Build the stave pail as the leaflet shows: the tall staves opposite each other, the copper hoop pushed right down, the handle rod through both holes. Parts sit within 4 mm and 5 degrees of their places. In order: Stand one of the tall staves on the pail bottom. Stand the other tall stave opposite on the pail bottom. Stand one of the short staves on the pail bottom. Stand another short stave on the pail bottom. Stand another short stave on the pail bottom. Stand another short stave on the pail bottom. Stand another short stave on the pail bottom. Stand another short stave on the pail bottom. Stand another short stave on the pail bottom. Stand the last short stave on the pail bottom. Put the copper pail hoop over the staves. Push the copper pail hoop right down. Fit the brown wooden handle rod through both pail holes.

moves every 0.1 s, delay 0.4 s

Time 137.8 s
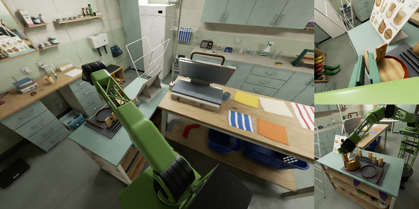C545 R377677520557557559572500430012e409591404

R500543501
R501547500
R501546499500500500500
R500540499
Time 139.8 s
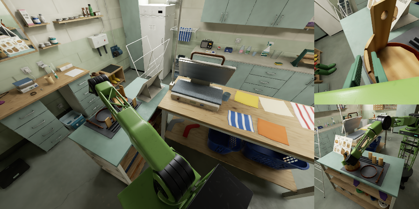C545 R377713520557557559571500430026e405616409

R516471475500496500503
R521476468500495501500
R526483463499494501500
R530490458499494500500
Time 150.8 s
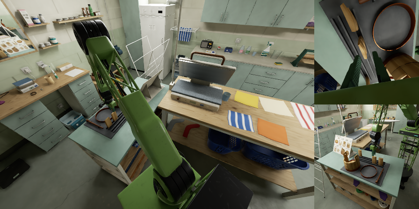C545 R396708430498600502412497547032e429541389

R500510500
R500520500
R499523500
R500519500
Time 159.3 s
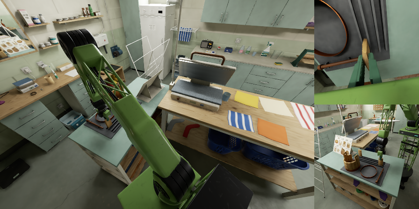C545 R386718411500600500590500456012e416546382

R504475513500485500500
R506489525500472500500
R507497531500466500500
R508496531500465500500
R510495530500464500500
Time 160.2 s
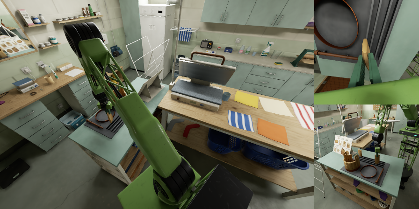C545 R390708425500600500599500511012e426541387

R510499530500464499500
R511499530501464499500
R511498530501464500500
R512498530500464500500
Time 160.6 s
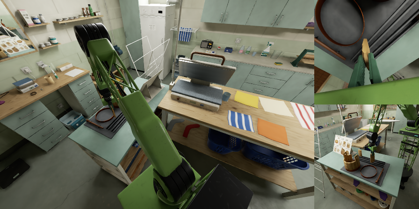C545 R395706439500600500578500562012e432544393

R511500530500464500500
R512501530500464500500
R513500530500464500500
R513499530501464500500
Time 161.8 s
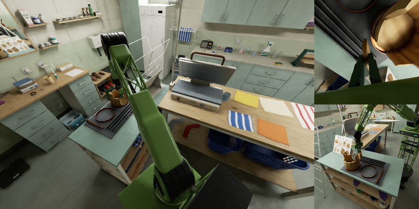C545 R409706480500600499432501573012e445558413

hold
hold
hold
R498504499
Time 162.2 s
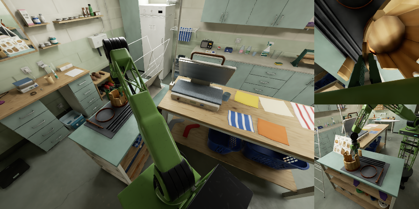C545 R405707486500600500428500570012e444561414

R496510497499500500500
R497515498
R499516500
R500517500
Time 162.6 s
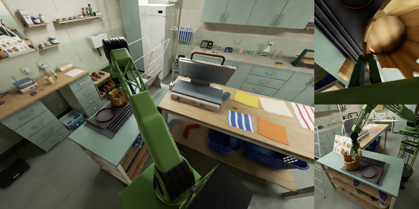C545 R405707486500600500429500570012e444562414

R500517500
R500511500
hold
hold
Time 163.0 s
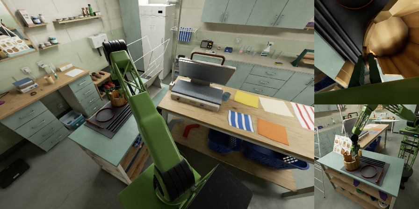C545 R404714485500600499428501570012e442567416

R500500500500500500514
hold
hold
hold
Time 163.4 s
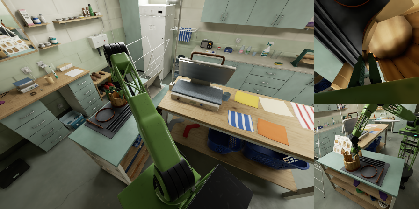C545 R404717485500600500428500570012e442569417

hold
hold
R500492500
R500477500
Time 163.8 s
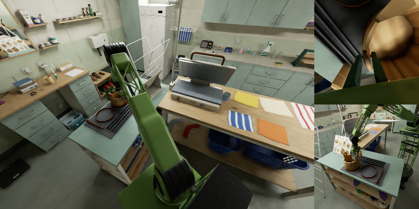C545 R404717485500600499428500570026e442568417

R513472498500496500503
R537482494500490500500
R554492492500486500500
R559497491500485500500
R554499492500486500503
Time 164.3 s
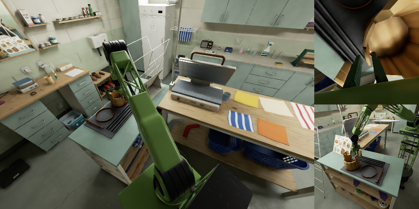C545 R406710485500600500427500568029e445562415

R545502494500488500500
R530502495500492499500
R512501497
hold
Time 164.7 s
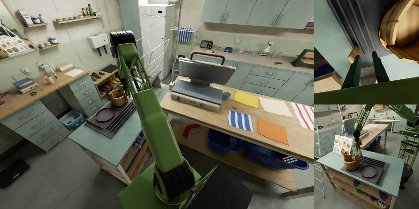C545 R430708481500600500414499551032e459553416

hold
hold
R501509501
R501519501
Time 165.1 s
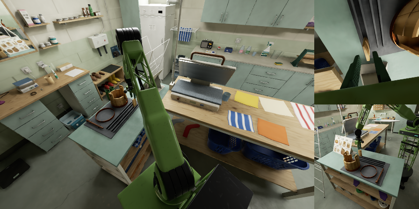C545 R438708480500600500410500544032e463551417

R501522501
R500518500
R500511500
R500507500500500500476
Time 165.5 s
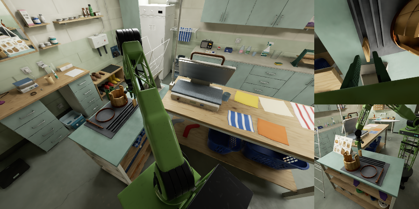C545 R438712480500600500410500544032e463554418

hold
R500500500
hold
hold
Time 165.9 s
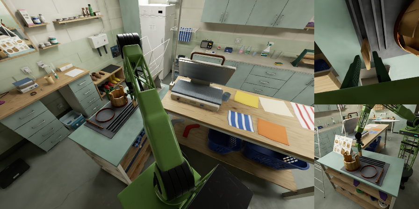C545 R439718480500600500410500545031e462558420

hold
R500497500500500500496
R500484500
R499471500500502501500
R495476503500516500500
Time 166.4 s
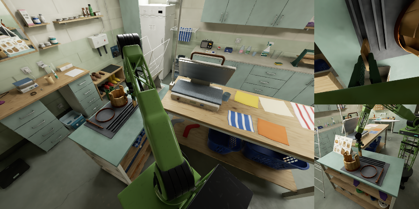C545 R439718480500600500410500545012e462558421

R491489506500531500500
R488498508499538500500
R489497507500538500500
R489496508500538500500
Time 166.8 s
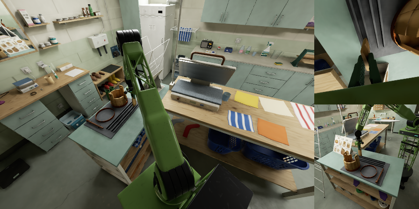C545 R437709481500600500416500554012e462552418

R488497507500538500500
R488498508500538500500
R488498508500538500500
R489499508500538501500
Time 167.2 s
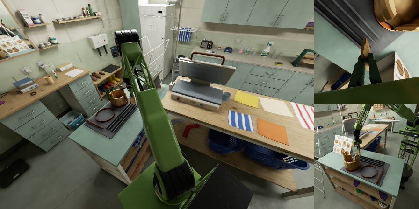C545 R433707484500600500460500592012e460554418

R489500507501539501500
R489500507500539500500
R488499508500538500500
R488500508500538500500
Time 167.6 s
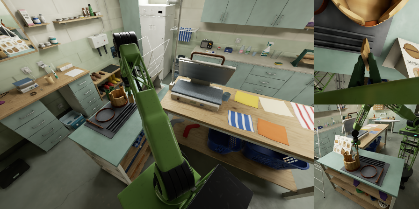C545 R427707487500600500518500598012e458556418

R488499508500538500500
R488500507500538500500
R488501508500538500500
R488501508500538501500
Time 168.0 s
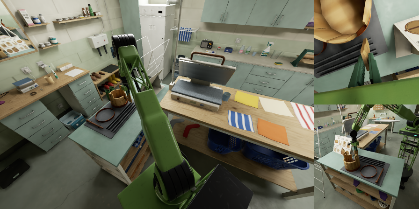C545 R422707491500600500570500571012e455559418

R488501508500538501500
R489500507500536500500
R493500504500522500500
hold
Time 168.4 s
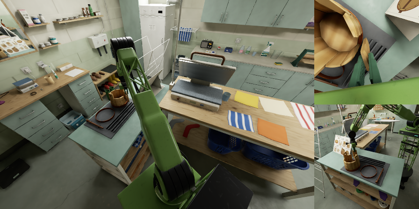C545 R417707494500600500598500520012e452563419

hold
R497502501
R493504501
R491505501500501500500
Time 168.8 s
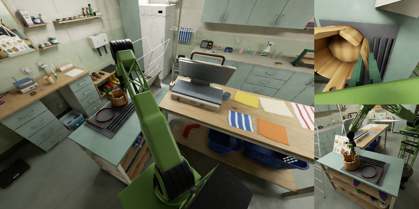C545 R414707496500600500599500486012e451565420

R492506501
R495511501
R498516501
R500517500
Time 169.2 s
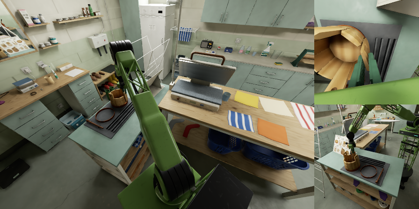C545 R411708497500600500599500485012e449567420

R500516500
R500510500
R500503500
hold
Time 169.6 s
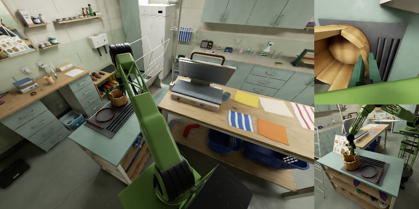C545 R410715497499600500599501485012e448572422

hold
R500500500500500500514
hold
hold
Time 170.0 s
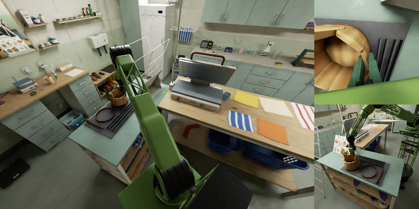C545 R410717497499600500599501485012e447573422

hold
R500498500
R500485500
R498472496498503500500
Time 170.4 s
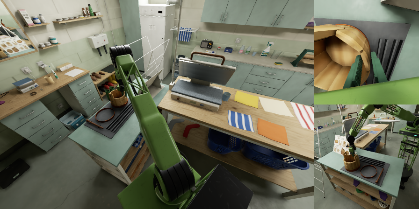C545 R410717497499600500599501485026e447573422

R485473473490516503500
R471484451481530506500
R465493444479534509500
R466498445479534512497
